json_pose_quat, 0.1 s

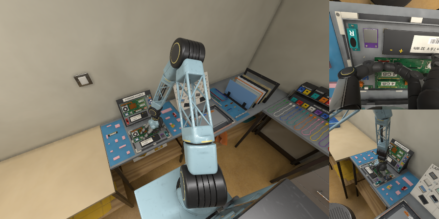R 600 -37 10, 0 4 -100, -4 100 4, 0, tips 0 -13 155, 30 122 159, 0 7 158, -30 122 159. Base. Camera 11 168 935, 62 -30 -72, -44 -90 0
{"arm": {"position": [0.600, -0.037, 0.010], "rotation": [0.001, -0.020, 1.000, 0.021], "gripper": 0.000, "thumb": [0.000, -0.013, 0.155], "index": [0.030, 0.122, 0.159], "middle": [0.000, 0.007, 0.158], "ring": [-0.030, 0.122, 0.159]}, "base": [0.000, 0.000, 0.000]}

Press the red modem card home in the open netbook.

{"arm": {"position": [0.600, -0.037, 0.012], "rotation": [-0.001, -0.020, 1.000, 0.024], "gripper": 0.005, "thumb": [0.000, -0.018, 0.157], "index": [0.030, 0.123, 0.158], "middle": [0.000, 0.014, 0.160], "ring": [-0.030, 0.122, 0.158]}}
